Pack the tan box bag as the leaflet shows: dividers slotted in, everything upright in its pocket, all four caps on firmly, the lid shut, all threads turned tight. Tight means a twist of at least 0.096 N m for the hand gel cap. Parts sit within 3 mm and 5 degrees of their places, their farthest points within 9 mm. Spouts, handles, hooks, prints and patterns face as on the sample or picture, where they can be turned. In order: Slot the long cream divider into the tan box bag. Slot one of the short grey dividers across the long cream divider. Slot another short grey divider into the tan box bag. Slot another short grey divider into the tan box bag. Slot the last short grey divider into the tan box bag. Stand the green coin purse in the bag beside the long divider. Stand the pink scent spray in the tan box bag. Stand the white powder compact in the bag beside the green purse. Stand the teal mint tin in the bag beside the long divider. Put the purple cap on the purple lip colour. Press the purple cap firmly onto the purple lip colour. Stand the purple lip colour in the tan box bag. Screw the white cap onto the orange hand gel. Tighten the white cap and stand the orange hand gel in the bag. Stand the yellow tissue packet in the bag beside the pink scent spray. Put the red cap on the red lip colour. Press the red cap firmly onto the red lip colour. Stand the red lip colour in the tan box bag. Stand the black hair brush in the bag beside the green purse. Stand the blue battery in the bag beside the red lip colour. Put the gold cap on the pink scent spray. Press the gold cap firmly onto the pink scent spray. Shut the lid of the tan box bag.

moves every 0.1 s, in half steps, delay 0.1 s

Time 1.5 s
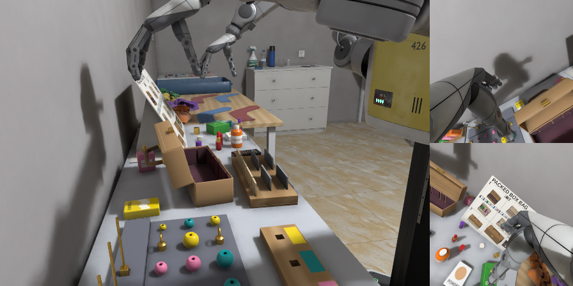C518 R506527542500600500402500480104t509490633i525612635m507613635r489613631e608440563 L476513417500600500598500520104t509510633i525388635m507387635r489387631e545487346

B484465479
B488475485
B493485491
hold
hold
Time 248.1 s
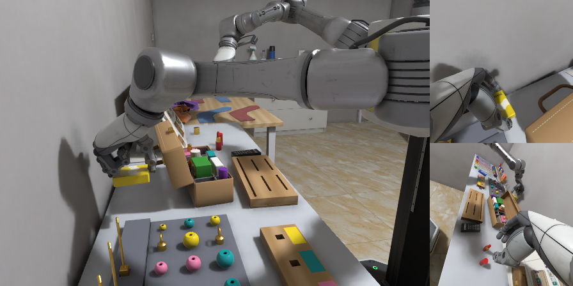C518 R509538513500600500463500407030t515527634i525574635m507574635r489543571e582467592 L456559390506591540599490508045t512491634i516410635m507451568r489453560e559510332

L504472501500502500500t498489500i501510500
L508444503500508502500t498488500i501509500
L516418511495522507500t498489500
L527404519492536513500t498490499
L537412529489544514500t498490499
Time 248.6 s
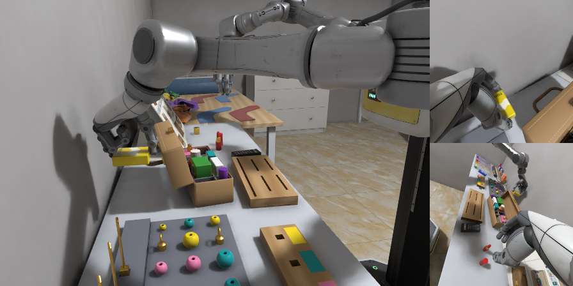C518 R509538513500600500463500407030t515527634i525574635m507574635r489543571e582467592 L459544392507593536600495494044t512491634i517410636m507451568r489453560e560503330

L545428535489548514500t498490499
L552450540488550512500t498490499
R502498498 L557466545488550510500t498490500e500480502
L560480548490550508500t498490500e500484502
L564490548491552506500t498490500e497496504
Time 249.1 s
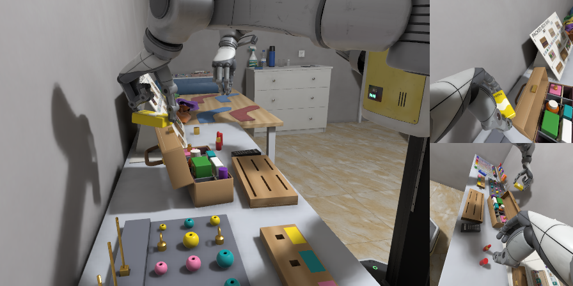C518 R510538513500600500463500407030t515527634i525574635m507574635r489543571e582467592 L472532403509597523588503452045t512491634i517410636m507451568r489453560e562496329

L566498551491552504500t498490499
L568508553491552503500t498490499
L569516555491552503500t498490499
L571522556492552501500t498490500
L571526556492552499500t498490500
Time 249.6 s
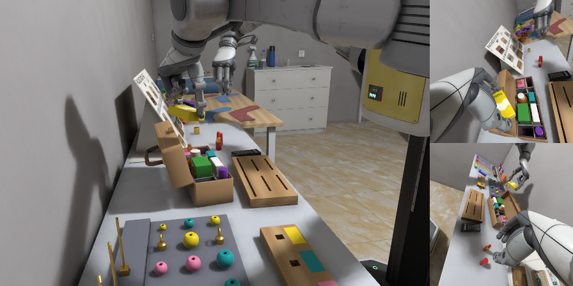C518 R510538513501600500463500407030t515527634i525574635m507574635r489543571e582467592 L489534416513599509556500417045t512491634i517410636m507451568r489453560e560498331

L571532556492552499500t498490500
L571538558492552497500t498490500e474516532
L569540555493552495500t498490499
L569542555493552493500t498490499
L570546553493552493500t498490499
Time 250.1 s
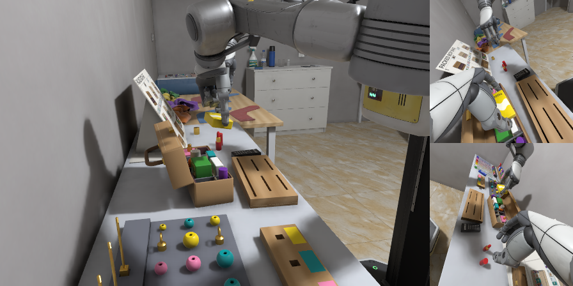C518 R510538513500600500463500407030t515527634i525574635m507574635r489543571e582467592 L507544430516599495512493401045t512491634i517410636m507451568r489453560e553503339

L568550553493552493500t498490500
L564550550494550491500t498490500
L562552548494550489500t498490500
L559554545494550487500t498490500
L555554543495548485500t498490500e471532572
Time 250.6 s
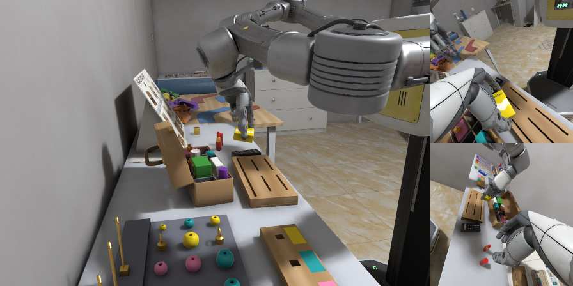C518 R510538513500600500463500407030t515527634i525574635m507574635r489543571e582467592 L524558443519596481466488407045t512491634i517410636m507451568r489453560e545511354

L550552540495548485500t498489499e472528578
L539548531494544487500t498489499
L531542522496536487500t498490499
L520536514498528489500t498490500
L515532509497520493500t498490500
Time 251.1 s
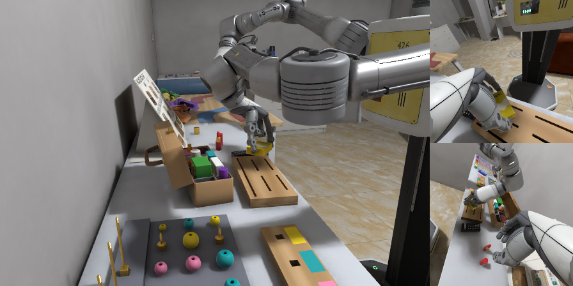C518 R509538513500600500463500407030t515527634i525574635m507574635r489543571e582467592 L533570451522593470433491426045t512491634i517410636m507451568r489453560e540519371

L508518503498510498500t498490500
Lt498490499
Lt498490499
Lt498490499
L502498498t498490500
Lt498490500
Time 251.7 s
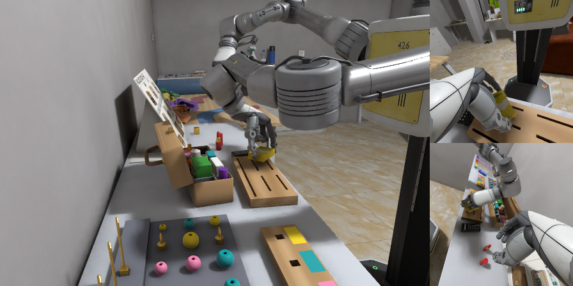C518 R510538513500600500463500407030t515527634i525574635m507574635r489543571e582467592 L534573451521592468430492429045t512491634i517410636m507451568r489453560e540520373

L502500498t498490500
L503508496498500498500t498488499i500512499
L501518496498498498500t498488499
L500520498t498488499
L502516498t498488499
Lt498488499
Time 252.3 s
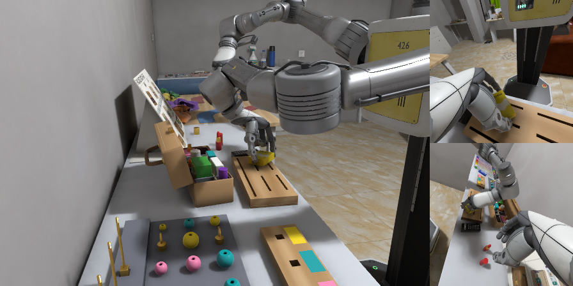C518 R509538513500600500463500407030t515527634i525574635m507574635r489543571e582467592 L534577451523592468431492428044t512491634i516410635m507451568r489453560e540523374

Lt498488499
Lt498488500
Lt498488500
Lt498488500
Lt498488499
L502498498498500500500t498491500i501509500
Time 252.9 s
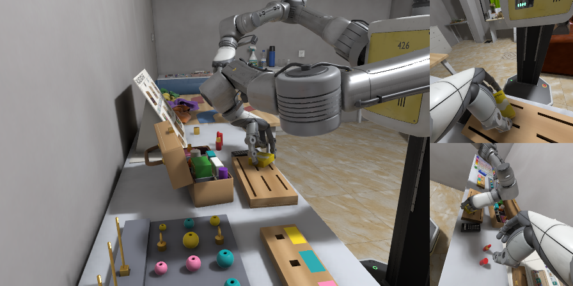C518 R510538513500600500463500407030t515527634i525574635m507574635r489543571e582467592 L534577451523592468431492428044t512491634i516410635m507451568r489453560e540523374

Lt499497500i500503500
Lt500501500i500499500
hold
hold
Lt500501500i500499500
Lt500502500i500498500
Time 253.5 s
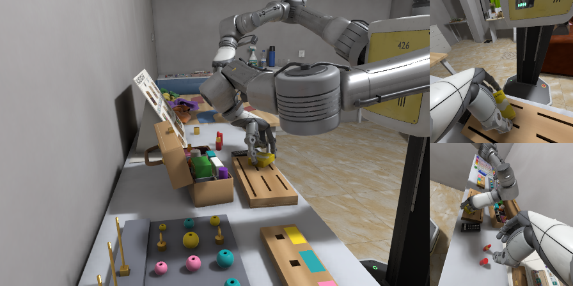C518 R510538513500600500463500407030t515527634i525574635m507574635r489543571e582467592 L534577451523591467431491429048t511493634i516408635m507451568r489453560e540523374

Lt499507500i500492500m500501504r500502503
Lt499509500i500490500m500502507r500503507
Lt499506500i500494500m500502508r500503507
Lt500501500m500500507r500501506
Lt500498500m500500505r500500504
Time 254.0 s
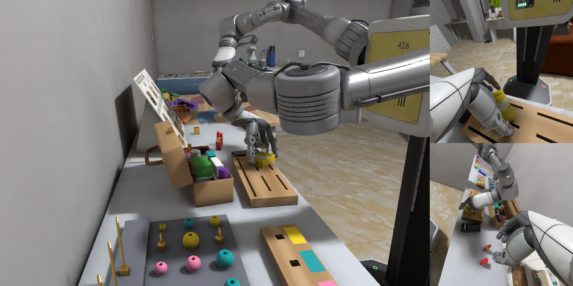C518 R510538513500600500463500407030t515527634i525574635m507574635r489543571e582467592 L534577451523591467431491429060t510502634i516398635m507453576r489456568e540523374

Lt500497500r500500503
Lm500500502
hold
L502496498r500500501
L502478498
L502458498502498500500t500499500i500502500
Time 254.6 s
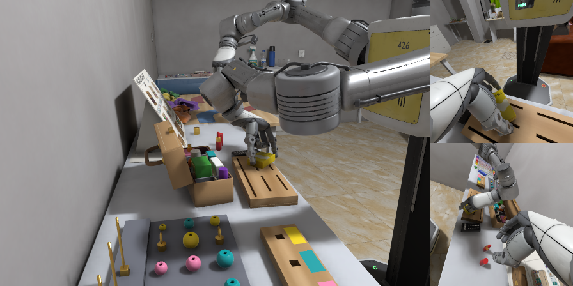C518 R509538513500600500463500407030t515527634i525574635m507574635r489543571e582467592 L534576451523591467431491429057t510499634i516398635m507453580r489456571e540522374

L500456498504490503500t501496500i500505500
L499466496505478505500t501493500i500508500
L497478491509466508500t502491500i500505500e514490446
L498484489511456508500t501496500i500505500e520494433
L496488489511452506500t501497500i500504500e525500429
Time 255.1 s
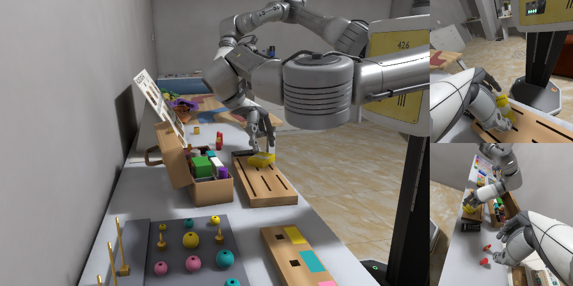C518 R509538513500600500463500407030t515527634i525574635m507574635r489543571e582467591 L533568450524594477449493414045t512490634i516406635m507453580r489456571e542518363

L496490491511450504500t500498500i500504500
L494492491512448502500t500493500i500507500m500500498r500500497
L494494489512448500500t500499500i500501500m500500501r500501500
L494496489511450498500t500499500i500503500m500500501
L494496489511450496500t500502500i500497500r500500502
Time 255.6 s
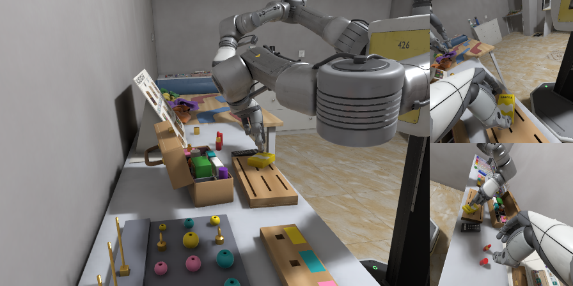C518 R510538513500600500463500407030t515527634i525574635m507574635r489543571e582467592 L531566449529596499493501400038t512487634i516412635m507453580r489457571e550520346

L492498488511450494500i500498500
L494500489510450492500e533506453
L494500489508450489500
L494502489508450487500
L494502491509450485500
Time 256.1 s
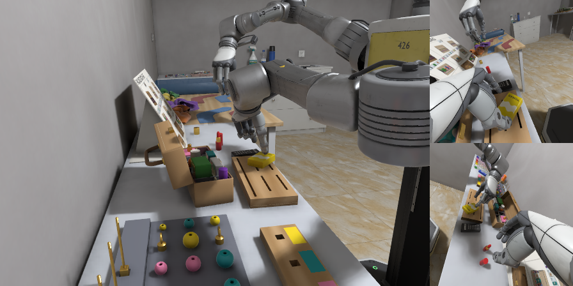C518 R510538513500600500463500407030t515527634i525574635m507574635r489543571e582467592 L529566447533592521539507408040t512488634i516410635m507453580r489457572e559522334

L496504491509452483500
L496506491507452483500
L496508491508454481500
L497510491506460481500
L497510493506466481500
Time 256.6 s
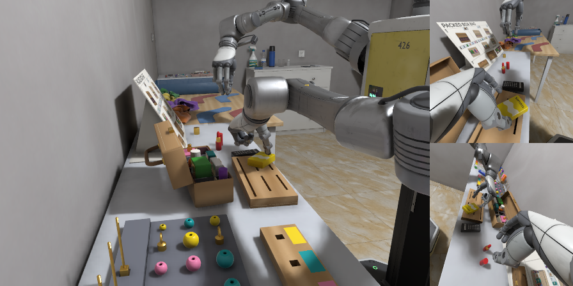C518 R510538513500600500463500407030t515527634i525574635m507574635r489543571e582467592 L527568446534585540573502432040t512488634i516410635m507453580r489457572e566529328

L501510496505474485500
L501508496504480491500
L500504498501490494500
hold
L502500498500500500500
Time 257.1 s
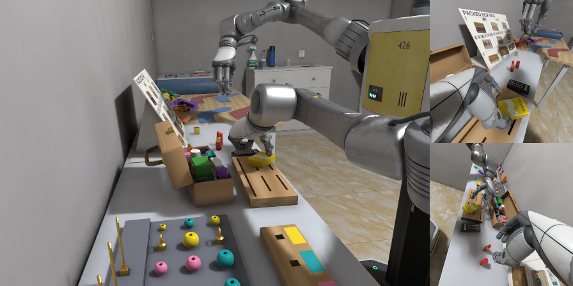C518 R510538513500600500463500407030t515527634i525574635m507574635r489543571e582467592 L526570446536581547583497444040t512488634i516410635m507453580r489457572e569533327

hold
L502498498
hold
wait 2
L502518500
L502536500
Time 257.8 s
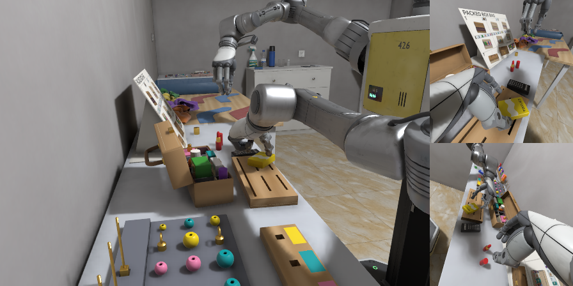C518 R510538513500600500463500407030t515527634i525574635m507574635r489543571e582467592 L526571446535581547583497444040t512488634i516410635m507453580r489457572e569534327

L502542498
L502534498500502502500
L504520499
L502506500
hold
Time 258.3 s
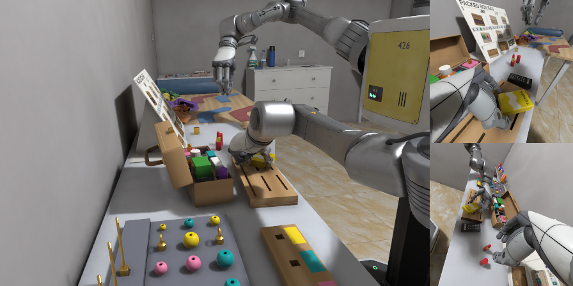C518 R510538513500600500463500407030t515527634i525574635m507574635r489543571e582467592 L526578446535581547582497443040t512488634i516410635m507453580r489457572e570539328

Li500502500
L502498498t501497500i500505500
Lt501493500i500508500
Lt502491500i500510500
Lt501492500i500510500
Lt500502500i500501500
